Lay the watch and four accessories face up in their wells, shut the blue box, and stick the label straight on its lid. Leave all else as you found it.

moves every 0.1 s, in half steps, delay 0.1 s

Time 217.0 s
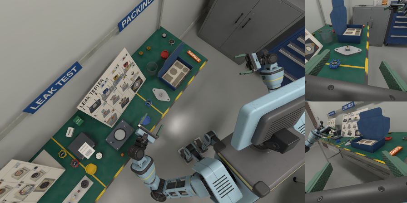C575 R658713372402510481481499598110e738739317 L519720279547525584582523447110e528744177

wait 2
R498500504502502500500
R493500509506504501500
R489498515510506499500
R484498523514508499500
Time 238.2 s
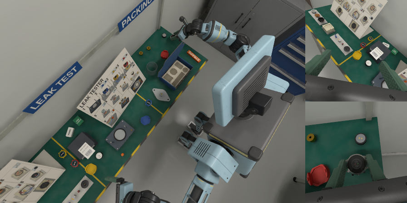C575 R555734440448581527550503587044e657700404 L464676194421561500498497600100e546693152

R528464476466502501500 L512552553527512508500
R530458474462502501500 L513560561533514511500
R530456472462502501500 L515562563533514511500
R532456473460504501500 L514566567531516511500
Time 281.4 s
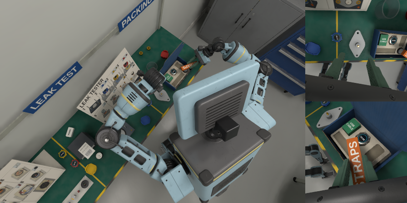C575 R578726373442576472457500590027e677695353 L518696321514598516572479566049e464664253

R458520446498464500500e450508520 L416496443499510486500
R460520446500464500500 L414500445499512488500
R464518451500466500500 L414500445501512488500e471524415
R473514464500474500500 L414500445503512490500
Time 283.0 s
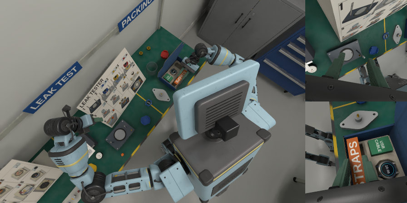C575 R565732355459576450423500564027e660699359 L441694273535592519587460530049e451680200

L414556477511518513500
L415562481511518515500
L415564481511518517500
L415562481512520519500
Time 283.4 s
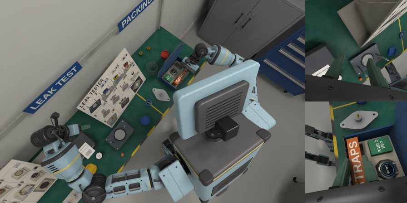C575 R565732355459576450423500564027e660699359 L422706267530592523593466514049e451683198

L413564481512520521500
L413564483512520523500
L413562483512522523500
L415560483512522525500
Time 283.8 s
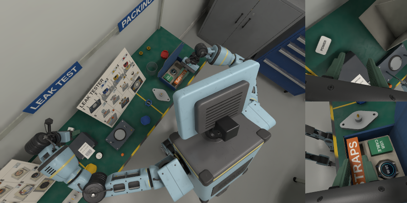C575 R565732355459576450423500564027e660699359 L403720262521594528598479498049e451686199

L419556485512520527500
L437542489510514521500
L458528494507510515500
L478514500
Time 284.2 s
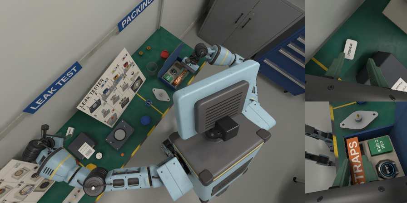C575 R565732355459576450423500564027e660699359 L386732258510594534598496482049e450689205

hold
hold
hold
R496510502
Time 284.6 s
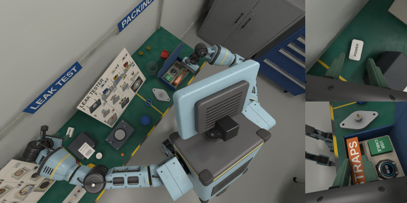C575 R565732355459576450423500564027e660699359 L384734258507593535598500480049e450689207

R492522503
R490534503502498500500
R492540503
R496534502
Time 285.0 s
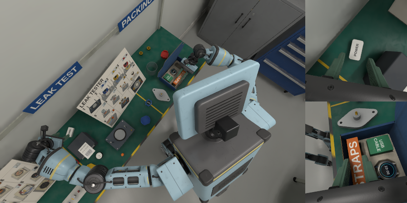C575 R564736356459576450423500563027e659701359 L384734258507594535598500480049e450689207

R500526500
R500516500
R500512500
hold
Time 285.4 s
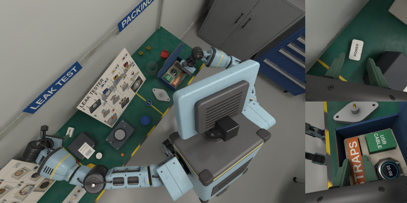C575 R563742356459577450423500563027e658704359 L384734258507594535598500480049e450689207

hold
R500506500500500498506 L500514504
L501528506
R498504500500500500500 L501542510
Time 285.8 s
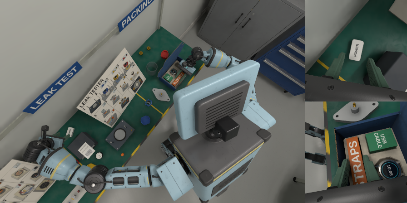C575 R563743356459577450423500563033e658704359 L384736259507594535598500480049e450690207

R498500500 L501550510502500502500
R498492500 L501544510
R500478498 L501532506
R500454500 L502522504
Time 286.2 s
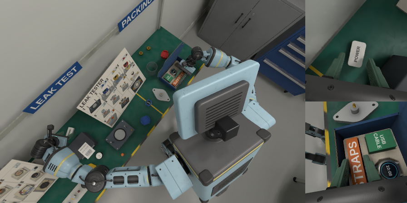C575 R563742356460577450422500563033e658704359 L384745261507593535598501480049e450694206

R500438500 L500514502
R500430500 L500506502
R500430500500500500523e496464506 L500502502500500500481
R500442500 L500500500
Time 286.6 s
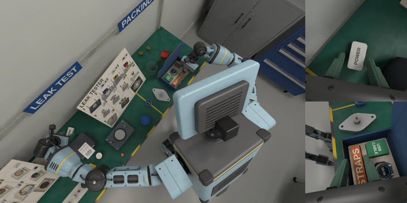C575 R563728356459577450423500563033e658699360 L384748261507593536598501480049e450695207

R500460500
R500482500
hold
L500500500500500500495
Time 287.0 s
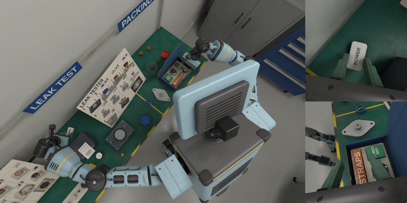C575 R563721356459577450423500563056e657695360 L384748261507593535598501480033e450695207

R500500500 L500496500
L500474500
L500450500
L500438500
L502442500
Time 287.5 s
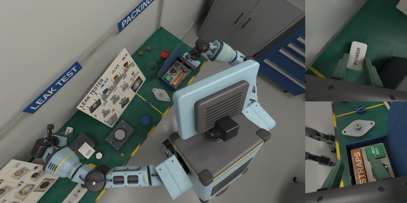C575 R563721356459577450423500563056e657695360 L384742261507593535598501480033e450693207

L502464500
Le498488500
hold
hold
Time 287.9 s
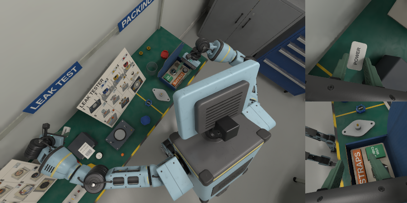C575 R563721356459577450423500563056e657695360 L385734261507593535598501480033e450690207

hold
L510486501
L520466504500498498500
L535442509
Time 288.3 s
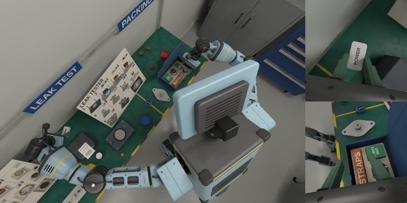C575 R563721356459577450423500563056e657695360 L385733262506593535598501480033e450689205

L549422514498498498500
L557412517498496500500
L557410517500496500500
L557408515500498498500
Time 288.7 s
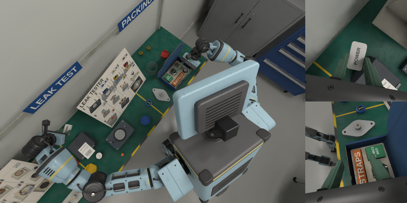C575 R563721356459577450423500563056e657695360 L395717264506594535598500483033e451686199

L557408515500498498500
L557410517500496498500
L557408517500496498500
L557410517e501468516
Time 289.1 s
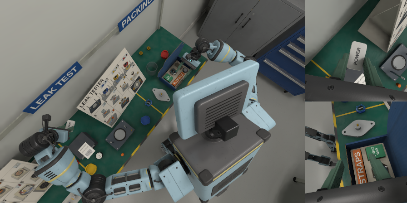C575 R563721356459577450423500563056e657695360 L407697267505594535599500485033e451681197

L557412517500498498500
L559426519500496498500
L562450523500494500500
L568488532502492500500
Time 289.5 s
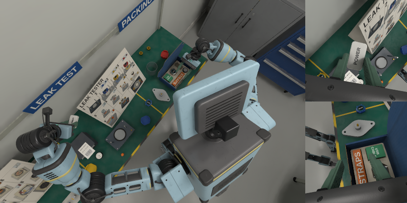C575 R563721356459577450423500563056e657695360 L420678271505593535599499488033e451675201

L571520538502492498500
L573538540504492498500
L575540544506490501500
L576538551508486501500
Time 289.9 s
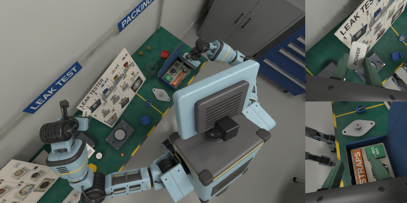C575 R563721356459577450423500563056e657695360 L436680279503593537600499494033e451677200

L574534556510482501500e500502500
L573532564514478501500e497504510
L571528568518476503500e496504520
L569528568520474504500
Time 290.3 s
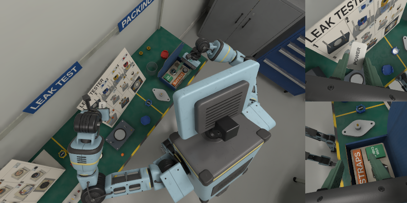C575 R563721356459577450423500563056e657695360 L452687291496590544600501508033e451679200

L567524566524474504500
L563524563526474504500
L557520557524476504500
L542514544520482504500
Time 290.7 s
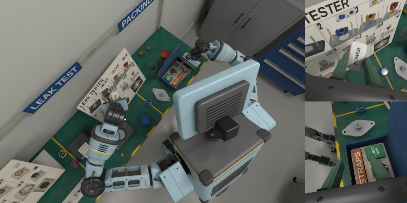C575 R563721356459577450423500563056e657695360 L467693305483581556596501527033e450680208

L528508528514488503500
L513504513
L504502502
hold
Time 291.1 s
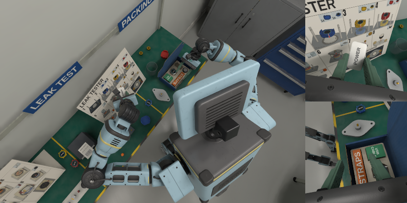C575 R563721356459577450423500563056e657695360 L474696312476574562593500536033e450680215

hold
hold
B500498501
B499495503
B498491504
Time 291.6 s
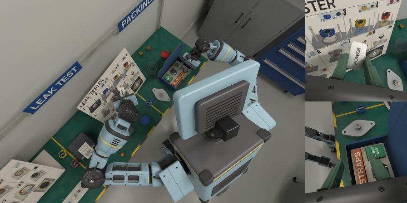C575 R563721356459577450422500563056e657695360 L474696312476575562593499537033e450680214

B497488506
B496484508
B496481510
B495478511
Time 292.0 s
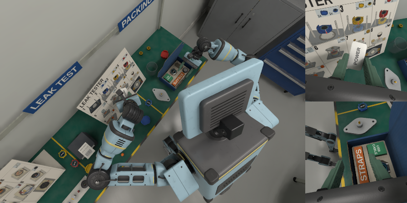C575 R566721357460577449421500561056e660695363 L478696311475575562592499539033e455680213

B495475512
B494473514
B494470516
B493468516
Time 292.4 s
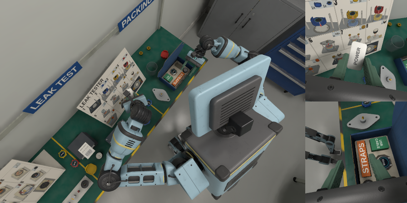C575 R572721360463577448419500558056e665695369 L486696310472575561591499542033e466680212

B493467517
B492465518
B492463519
B492462519
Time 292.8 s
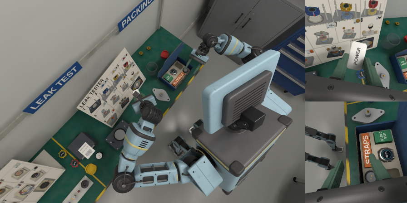C575 R580721364465577446416500554056e671695378 L496696310469575559588499547033e482680210

B492462520
B492462520
B492462520
B492462519
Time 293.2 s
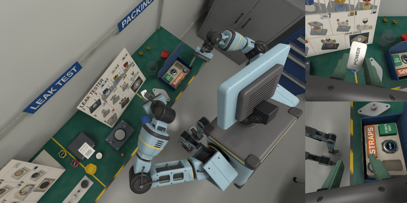C575 R588721368469577444413500548056e678695388 L508696309465575557585499552033e499680209

B492462519
B492463519
B493465518
B493467517
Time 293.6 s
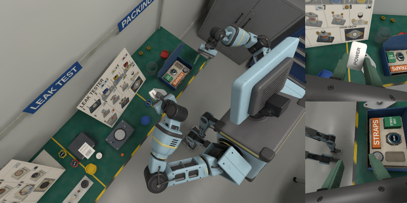C575 R596721373472577442410500543056e685695398 L519696310462575555582500557033e517680209

B493468516
B494471515
B494473514
B495476513
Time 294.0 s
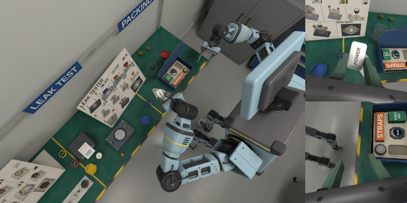C575 R602721378475577441408500539056e690695407 L529696311459575553579500561033e531680210

B496479511
B496482509
B496485508
B497488506
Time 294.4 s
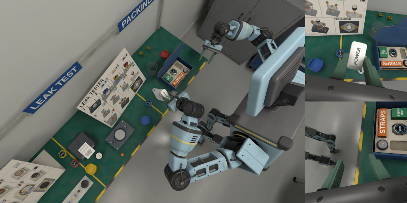C575 R605721381477577440407500536056e693695414 L534696312458575552577500564033e541680211

B498492504
B499496502
hold
hold
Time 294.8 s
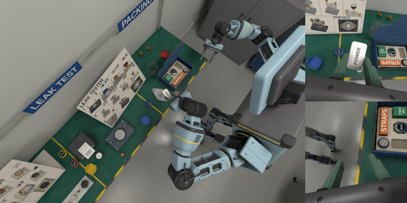C575 R607721382477577440406500535056e694695416 L537696312457575551576500565033e545680212

hold
hold
R491492507504502502460 L507506515498498498500
R477480516507506507460 L514514529
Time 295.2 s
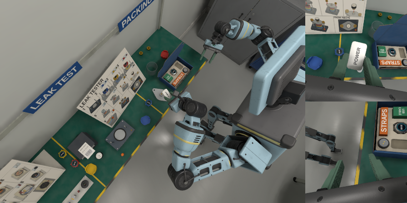C575 R606721382477577440406500535056e694695416 L537696312457575551576499565033e545680212

R460464527513510511460 L522526552494496496500
R447452536517514515460 L530536571493494493500
R438444543521518518500 L535540583491494491500
R434440547522518520500 L537542585493494491500e495500608
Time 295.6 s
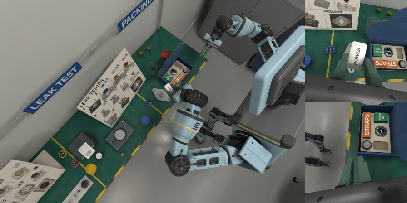C575 R597712389465580451410487542004e690691416 L542702325459579546574499567033e542680225

R434438547522518520500 L537542585493494491500e501500602
R434438545522518520500 L537540583493494491500e509498603
R436438547522518520500 L537540583491492491500e515506604
R436440547522518520500 L537540583493492493500e522510600
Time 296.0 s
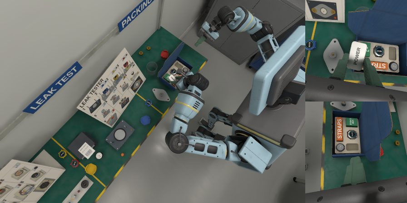C575 R582699399448580470420467550000e683683414 L551712343463585538570499571033e542681249

R438440545523518518500 L539542586493494493500
R445444539521516518500 L537540585493494491500
R455456530515512515500 L537540585493494491500
R472474522509508509500 L537540585493494491500
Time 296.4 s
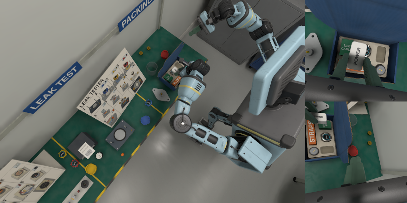C575 R570686408435576490432449552000e676676411 L559721362467589530566499575033e548683271

R487488511 L537538581493494491500
R498496504502502502500 L534536577493494493500
R500500500 L525528558496496496500
L517516538498498496500
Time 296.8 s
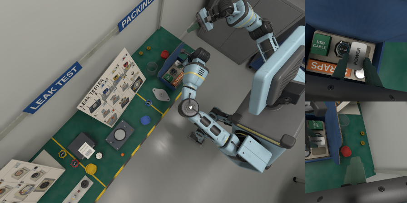C575 R567684410433574494435445553000e674674410 L567729379471593523563501578033e560686290

L506506519
L501502506
hold
hold
L502508500
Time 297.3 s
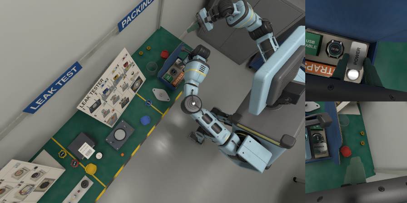C575 R567684410433574494435445553000e674674410 L569731383472593523562500578033e565687295

L504518502
L506532502
L506540502
L504538502
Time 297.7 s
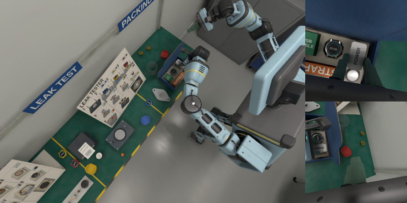C575 R567684410433574494435445553000e674674410 L570735383472593522562500578033e565689296

L502532502
L500524500
L500518500
L498512500
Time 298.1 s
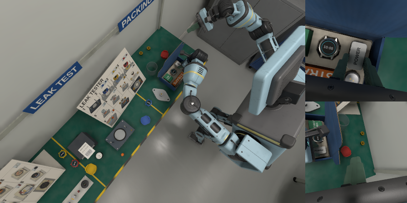C575 R567684410433574494435445553000e674674410 L570742384472593523562500578033e565693296

L500510500
hold
hold
L500506500498502500510
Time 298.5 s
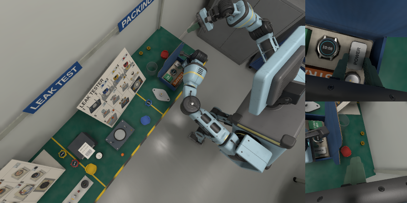C575 R567684410433574494435445553000e674674410 L570743384472593523562500578033e565694296

L500506500498502500505
R500500500 L498504500500500500500
hold
hold
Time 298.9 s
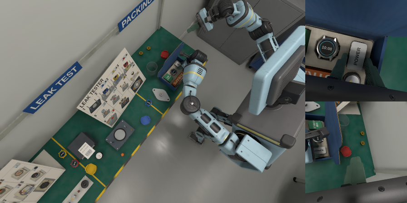C575 R567684410433574494435445553000e674675410 L570744384472593522563500578038e565694296

hold
L500498500
L500486500
L500470500
L500448498
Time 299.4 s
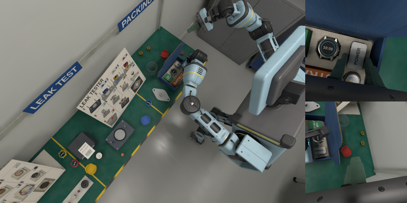C575 R567684410433574494435445553000e674674410 L570742384472593523563500578038e565693296

L499432494500504500500
L489430483500512500500
L480440470500520498500
L470450455498528498500
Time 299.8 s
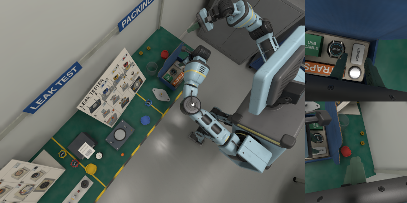C575 R567684410433574494435445553000e674674410 L568728381473593524567500574038e563687294

R496500498 L466454447498536500486
R487500485 L464456445498538500500
R475500468 L462456445498538500500
R456500446e461486481 L463458443498536500500
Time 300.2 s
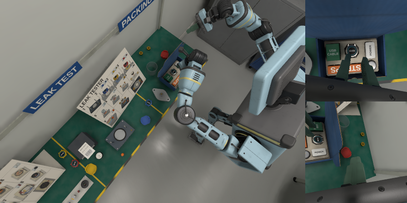C575 R565684408433574494435445553000e673674410 L561718370481593530585500553024e554683281

R440500429e446480469 L465458443500536500500
R431500416 L465456443500538498500
R429504414 L463460443498538498500
R429494414 L462450445498538500500
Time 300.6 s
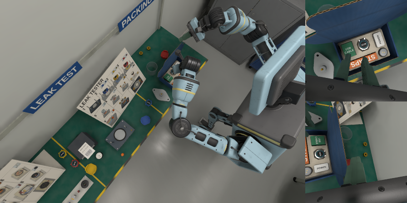C575 R552684392433574494435446553000e662671404 L552708357490593534596500528024e547681267

R436500420 L465458443498538500500
R451500440500500500500 L464460447498538500500
R467500461 L464464455498538500500
R483500483 L466482475500536500500
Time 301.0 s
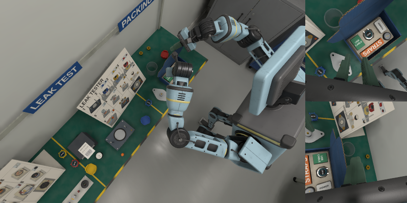C575 R539684377434574494435446553000e648669392 L544699345500594535600500499024e543678256

R496500496 L464500495500536500500
R500500500 L463514511498538500500
L464522519498538500500
L464526521500536500500
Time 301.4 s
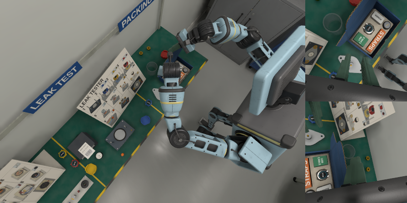C575 R538684375433574494435446553000e646668390 L536699345510594533596500471024e543679256

L464524521500536502500
L464522521500536502500
L464520521500534502500
L473516516500526500500
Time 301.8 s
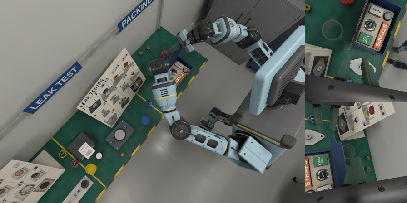C575 R538684375433574494435446553000e646668390 L528705349519594529584500446024e546679265

L483510509500518500500
L492504503500510502500
hold
hold
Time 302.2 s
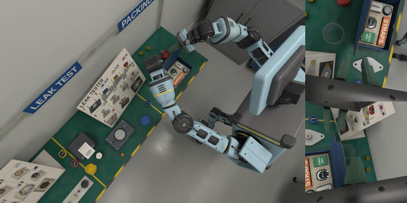C575 R538684375433574494435446553000e646668390 L525707351522594526577500436024e549678272

L502510504
L503524508
L505536512
L507542515
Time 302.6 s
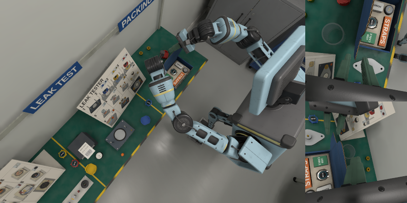C575 R538684375433574494435446553000e646668390 L526710352522594526577500436024e549679272

L507538513
L505528508
hold
L502504502
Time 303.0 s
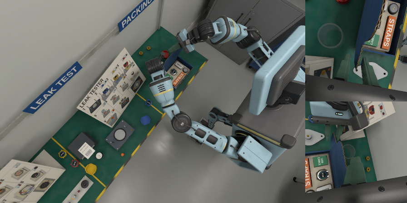C575 R538684375433574494435446553000e646668390 L527717355522594526577500436024e549684273

hold
L500500500500500500476
hold
hold
